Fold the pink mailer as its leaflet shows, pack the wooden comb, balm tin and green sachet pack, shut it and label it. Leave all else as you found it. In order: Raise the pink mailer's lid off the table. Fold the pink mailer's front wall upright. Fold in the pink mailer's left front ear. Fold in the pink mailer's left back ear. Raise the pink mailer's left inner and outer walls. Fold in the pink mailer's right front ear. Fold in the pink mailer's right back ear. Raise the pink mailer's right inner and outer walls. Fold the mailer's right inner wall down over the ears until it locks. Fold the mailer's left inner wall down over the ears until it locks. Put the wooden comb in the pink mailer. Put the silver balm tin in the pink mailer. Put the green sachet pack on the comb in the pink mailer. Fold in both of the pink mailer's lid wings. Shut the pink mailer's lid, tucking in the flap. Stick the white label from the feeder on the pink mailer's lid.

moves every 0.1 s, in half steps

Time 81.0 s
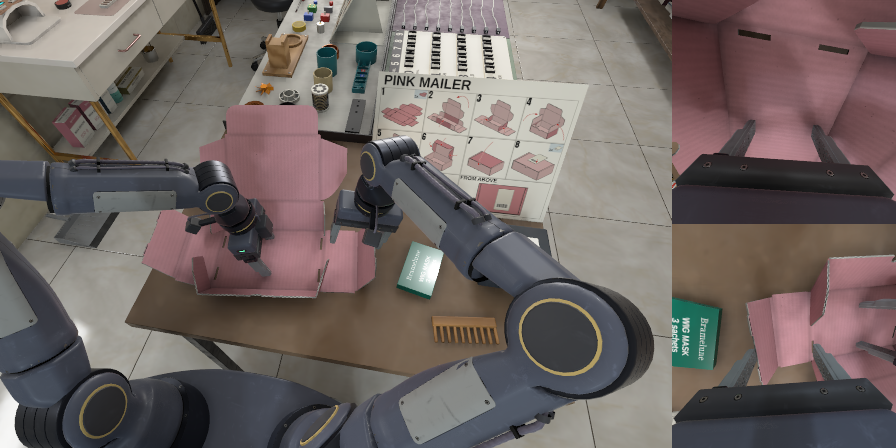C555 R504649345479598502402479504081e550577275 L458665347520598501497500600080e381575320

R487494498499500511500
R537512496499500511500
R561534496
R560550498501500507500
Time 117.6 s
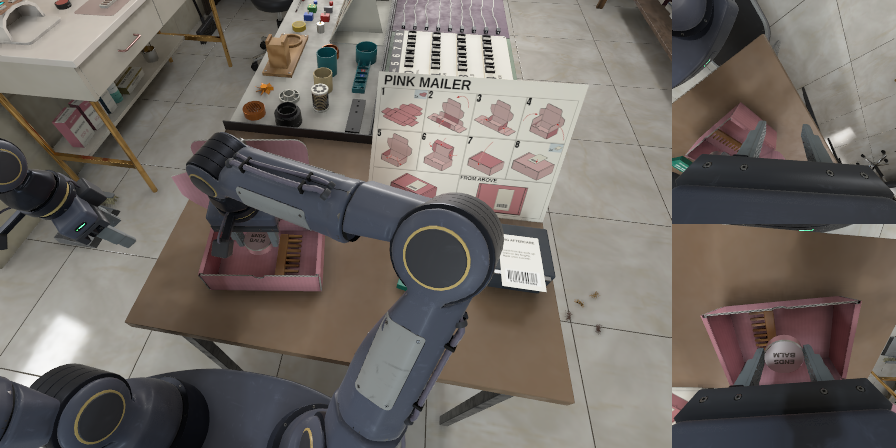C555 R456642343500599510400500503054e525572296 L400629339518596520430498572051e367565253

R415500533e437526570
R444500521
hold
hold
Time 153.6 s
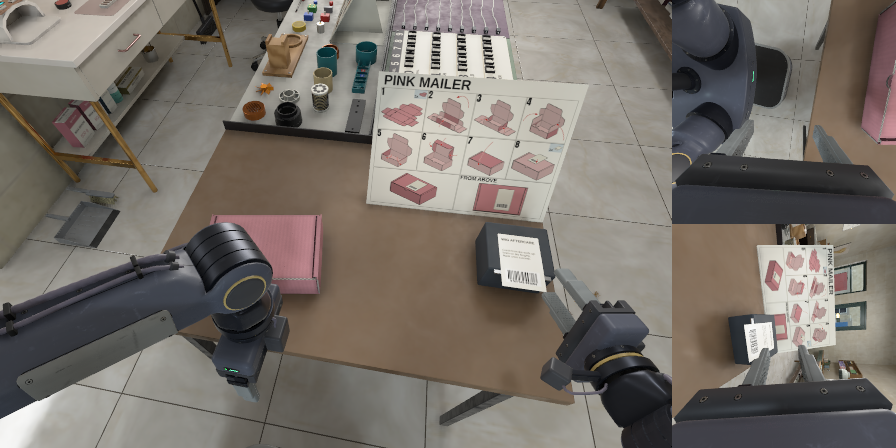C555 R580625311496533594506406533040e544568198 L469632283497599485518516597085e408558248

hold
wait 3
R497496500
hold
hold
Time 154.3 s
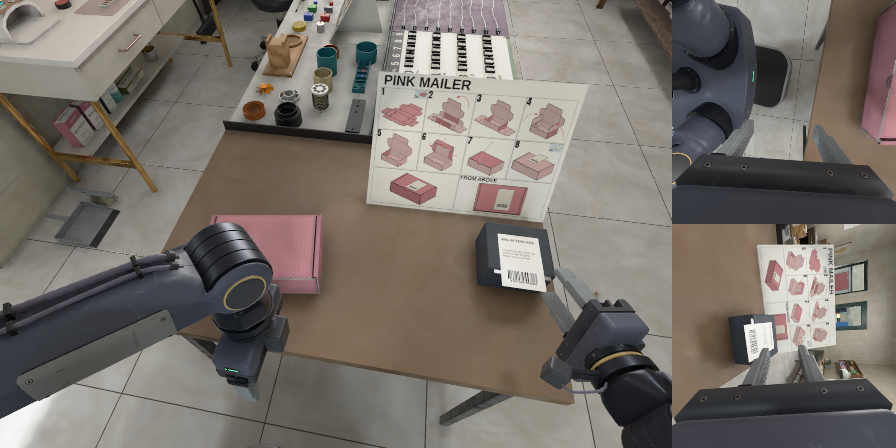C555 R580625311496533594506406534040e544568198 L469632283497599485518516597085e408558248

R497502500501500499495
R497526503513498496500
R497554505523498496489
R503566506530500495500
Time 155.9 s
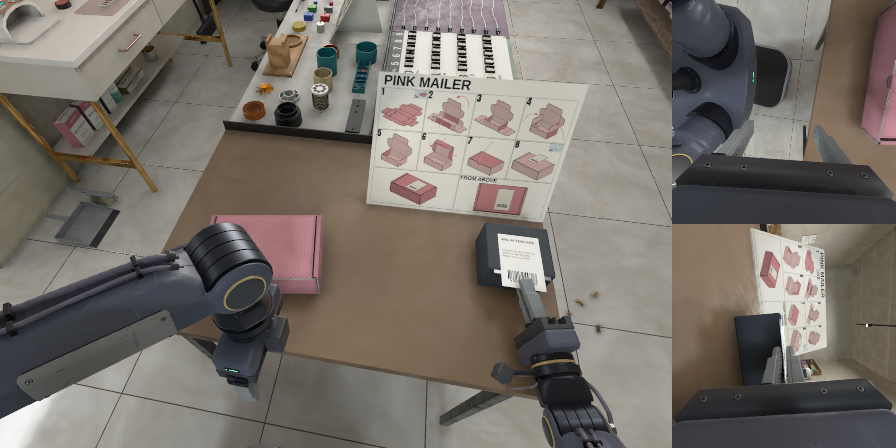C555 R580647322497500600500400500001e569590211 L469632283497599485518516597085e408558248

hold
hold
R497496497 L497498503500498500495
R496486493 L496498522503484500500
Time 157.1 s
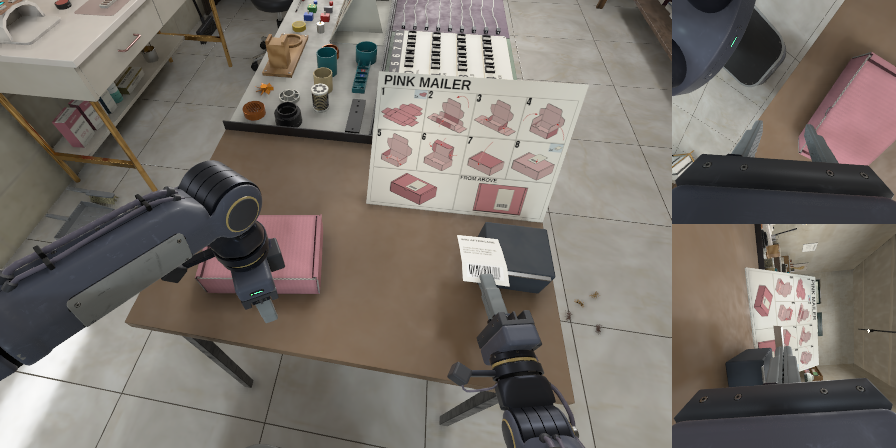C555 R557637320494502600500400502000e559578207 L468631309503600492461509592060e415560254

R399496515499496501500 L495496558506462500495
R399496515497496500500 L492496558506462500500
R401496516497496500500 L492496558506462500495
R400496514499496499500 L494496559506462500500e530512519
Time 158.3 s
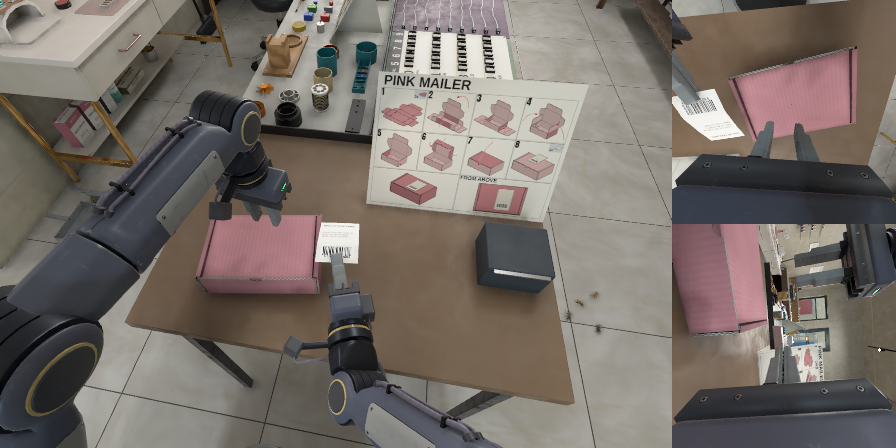C555 R493636330485508599500400508000e545576234 L464629348503600506405501530029e432570270

R403496514497496500500 L494496556506462500495
R400496514497496500500 L494496556506462500500
R401496516499496501500 L493498555506464500500
R403496514499496501500 L497498532503478500500
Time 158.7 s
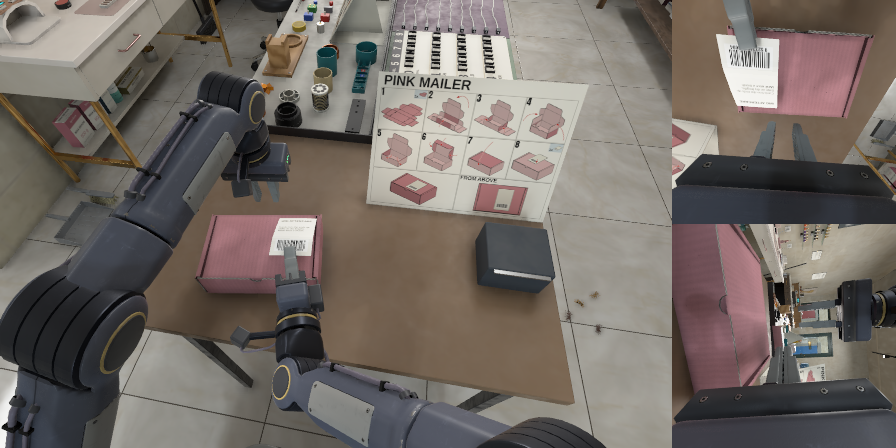C555 R472635334483509598500400510000e535578246 L463629360500599510400500503024e437578279

R409498512497496500500 L498498510
R440500505
R479502500
hold
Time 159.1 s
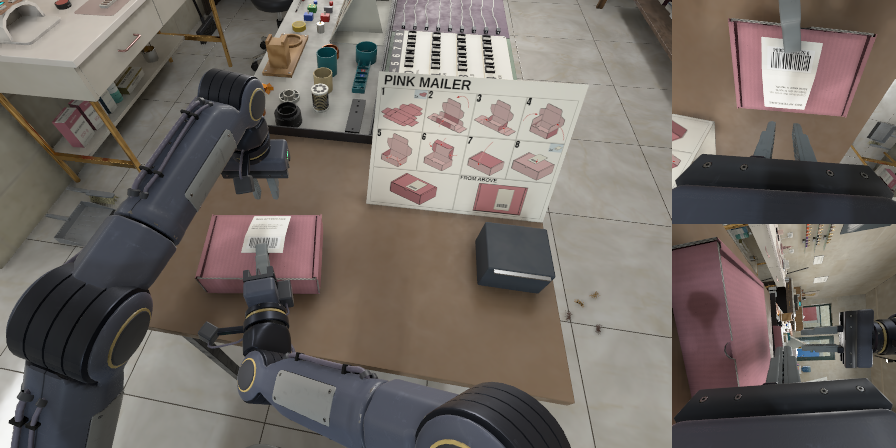C555 R462636335482511598500401511000e527579252 L463629360500599510400500502024e437579280

hold
hold
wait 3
R503500497
hold
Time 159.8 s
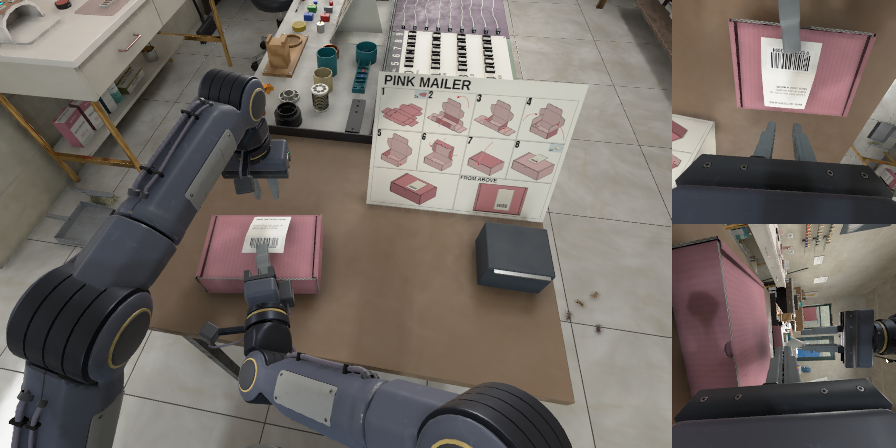C555 R462636335481511598500401511000e527580252 L463629360500599510400500502024e437579280

hold
hold
R500516494 L500516479497500500500
R502534493 L499532460492500500500
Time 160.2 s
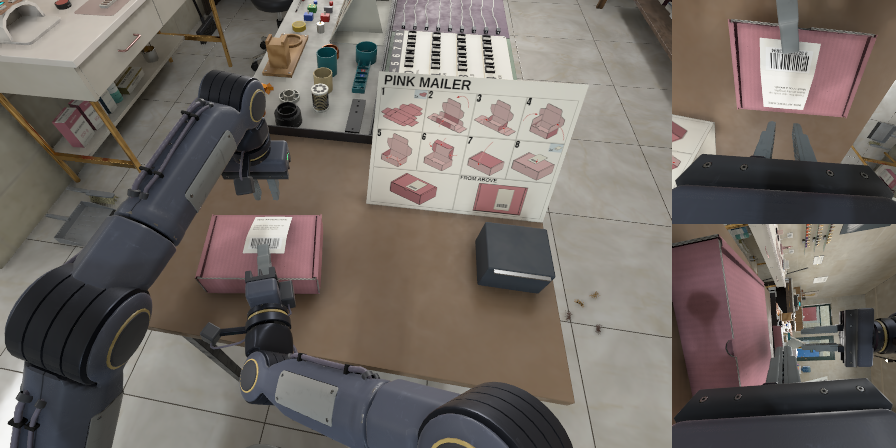C555 R462637335481511598500401511000e527580253 L463630359500600509400500502024e437578279

R500540492 L500538452490500501500
R499536493 L498538453490500501500
R500520494 L499538460492500500500
R500506497 L500542467492500500500
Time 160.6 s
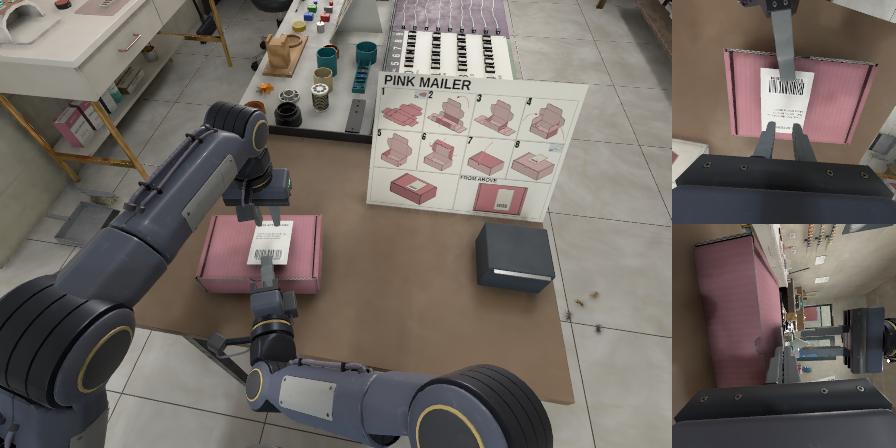C555 R463644334481511598500401511000e527584257 L463639349500600502400500502024e436574274

L500542479
L499542490
L499534496
L499524499e511508503
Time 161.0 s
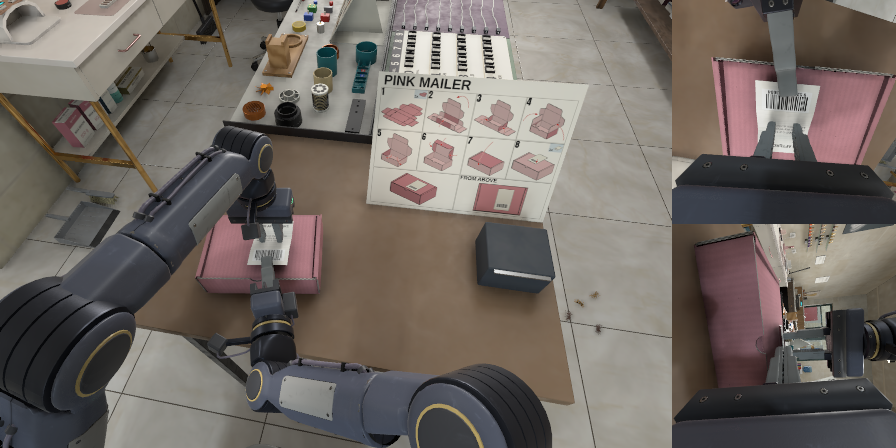C555 R463645334481511598500401511000e527585258 L463647347500600500400500502024e437574274

L498518504
L500516508
L500516521504500502500
L500514533508500500500
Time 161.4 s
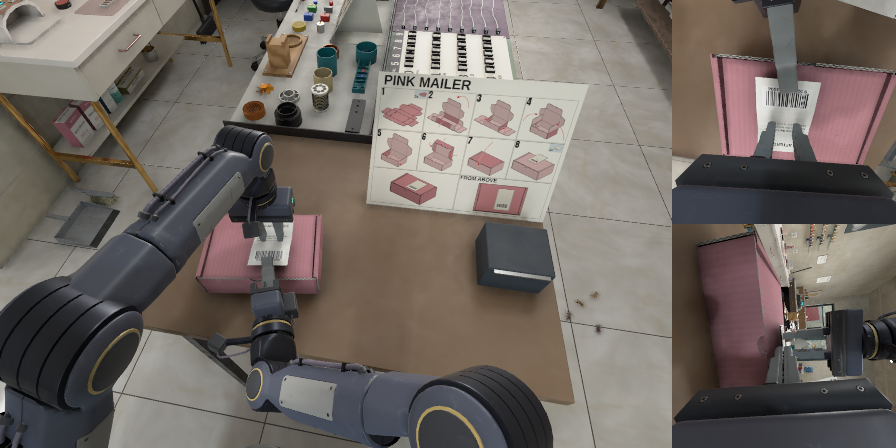C555 R463645334481512598500401512000e527585257 L463648349500600501400500502024e438576275

L499514538511500501500
R499500496503500500510 L499508535511500501500
R499500496501500499509 L499506525
hold
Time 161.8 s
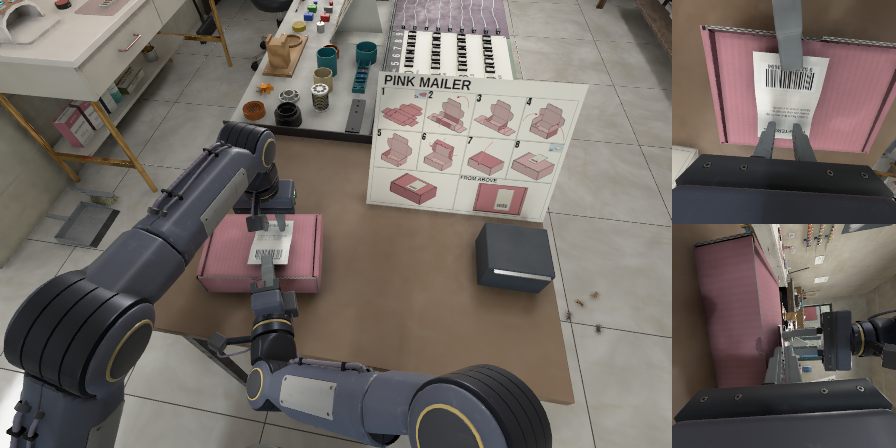C555 R463644334481510598500401511009e527585258 L464649355500600506400500503024e439578278

hold
R500500494
R499496484
R499492469500500500509 L499504501
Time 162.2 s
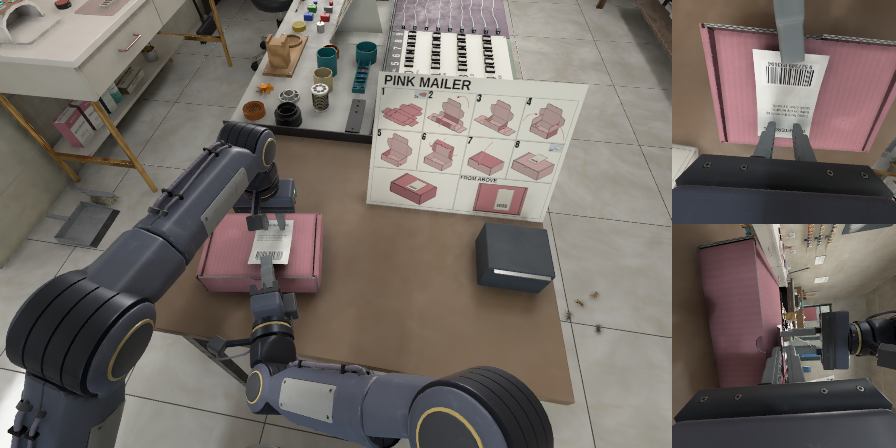C555 R463644332481510598500401510008e527584257 L464649355500600506400500503024e439578278

R498492456 L497492494
R499490448500500500523 L497480481500500500500
R496486439503500500500 L498478456496500498500
R497478433508500500534 L498490435492500500500
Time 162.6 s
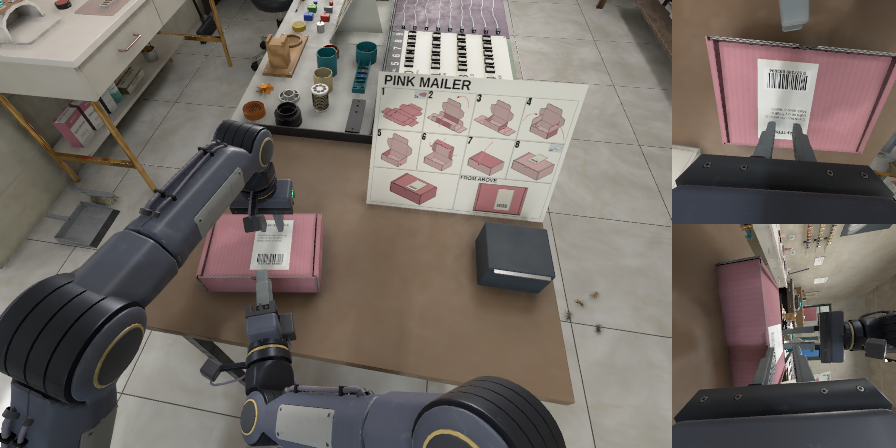C555 R462642322481510598500400510030e527580253 L463646351500600505400500503024e438575275

R497466433513500499500 L498504435493500501500
R498458438516502499500 L497514449493500501500
R498472459513502499500 L499518472
R499490487506500500500 L499518490
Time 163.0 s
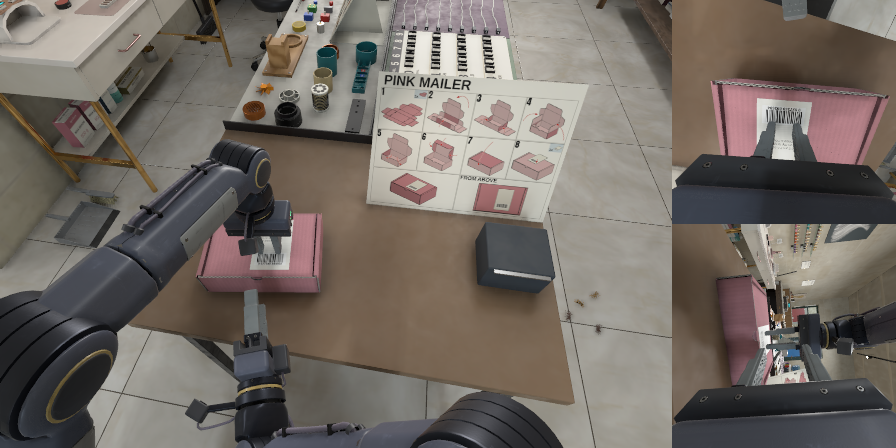C555 R462635310482500598500400500050e524577250 L463649340500600500400500502024e436571269

L500512497
R500500500 L500506497
L500494497
L499484490
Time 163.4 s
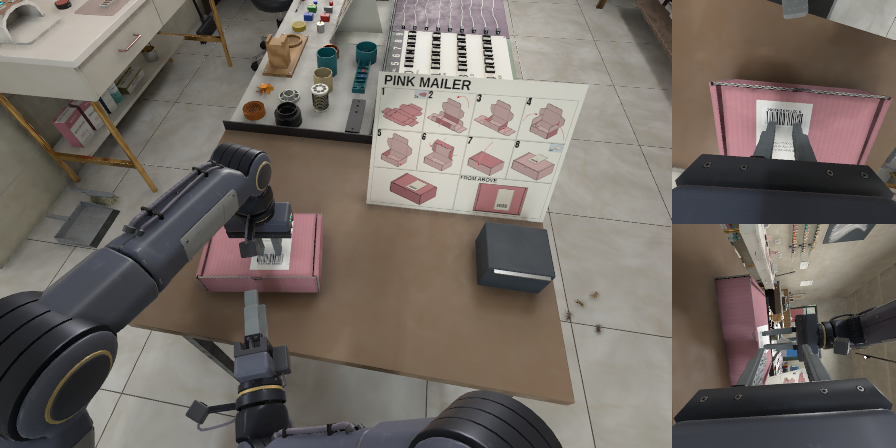C555 R462635310481500598500400500050e525577250 L463649340500600500400500503024e436571269

L499486472
L498500453
L499512463e500488476
L499518484
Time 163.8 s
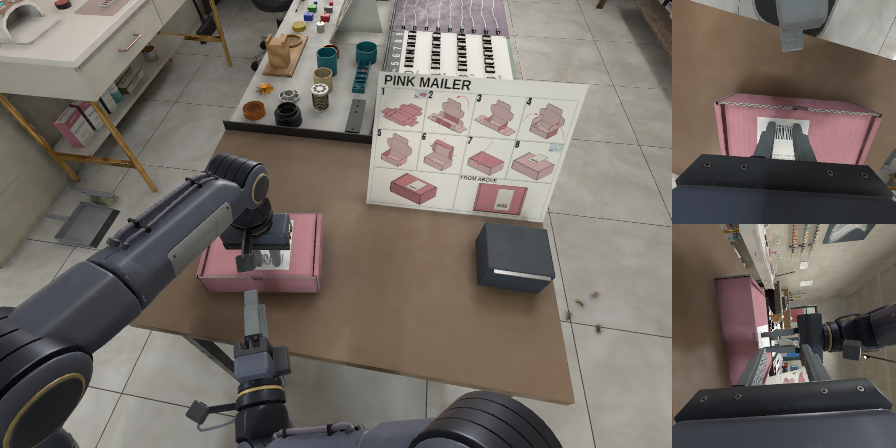C555 R462635310481500598500400500050e525577250 L463649333500600500400500503024e434568264

L500514497
L499504499
L499482499
L496454498500500500507
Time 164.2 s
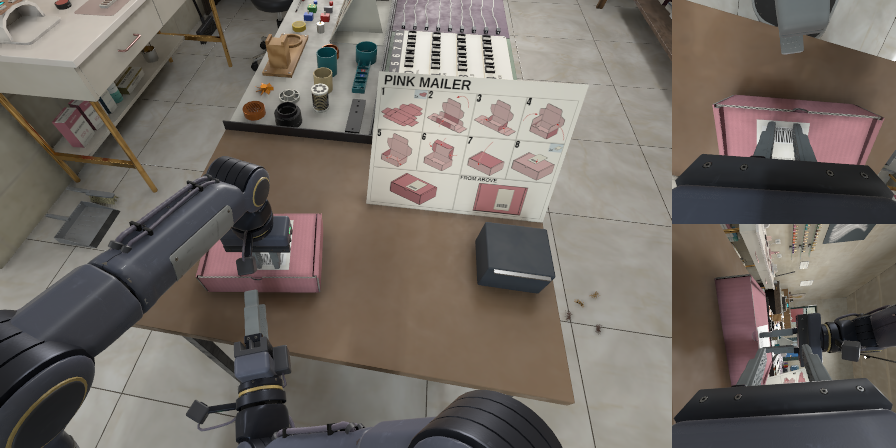C555 R462635310481500598500400500050e525577250 L463648333500600500400500503024e434568263

L483432499
L469428501500500500517
L457432503
L452434503500500500526
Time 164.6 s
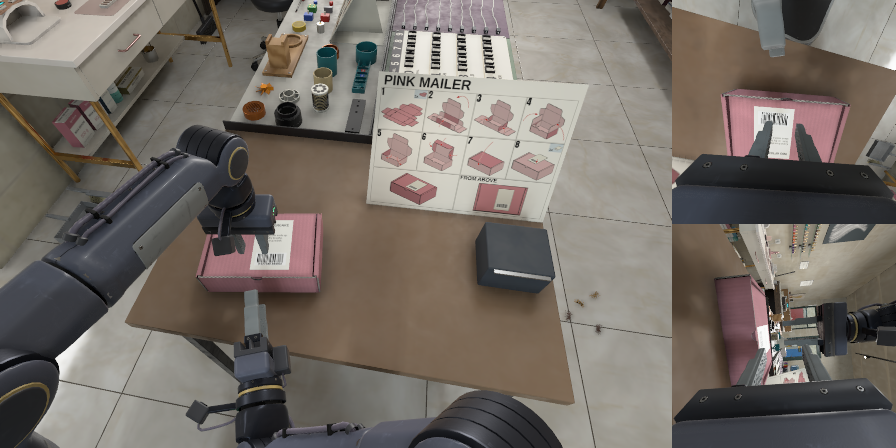C555 R462635310481500598500400500050e525577250 L457634334500600500400500502039e428565261

L448434501
L450438501
L469462501
L490488498
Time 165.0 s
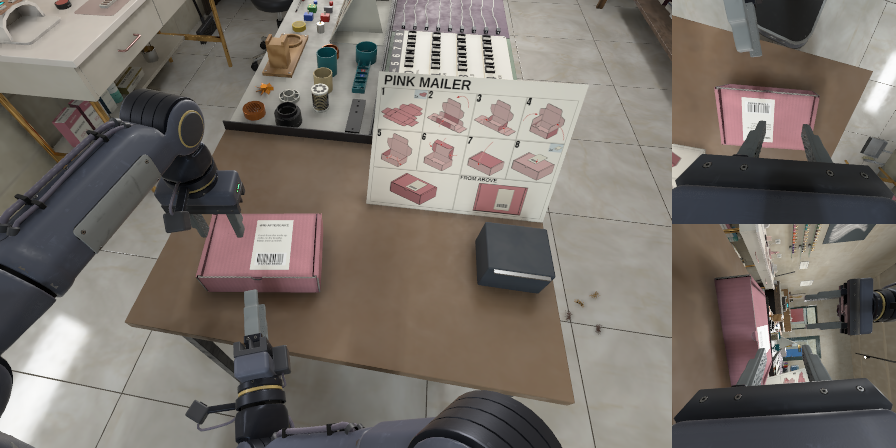C555 R462635310481500598500400500050e525577250 L448622334500600500400500503051e422563260

hold
hold
hold
hold
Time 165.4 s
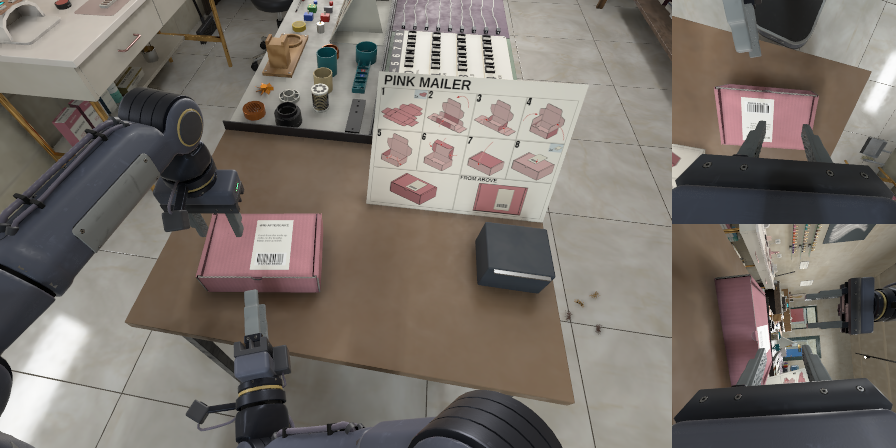C555 R462635310481500598500400500050e525577250 L448622334500600500400500503051e422563260

hold
L501500499
hold
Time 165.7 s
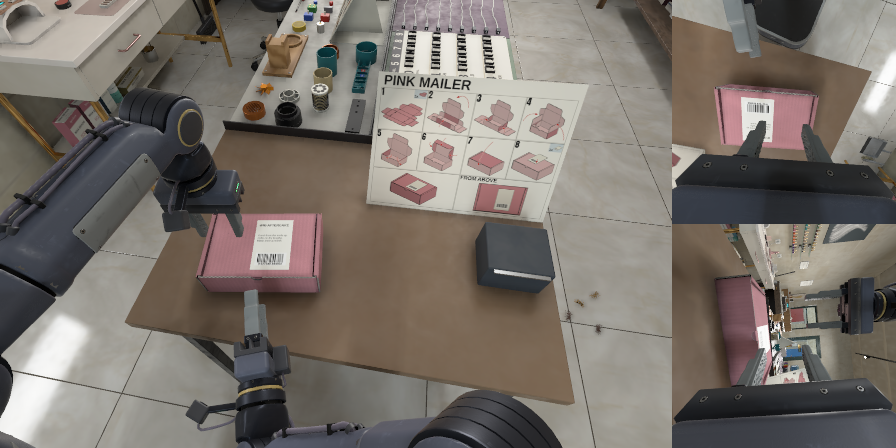C555 R462635310481500598500400500050e525577250 L448622334500600500400500503051e422563260

hold
L500498497
hold
hold
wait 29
done
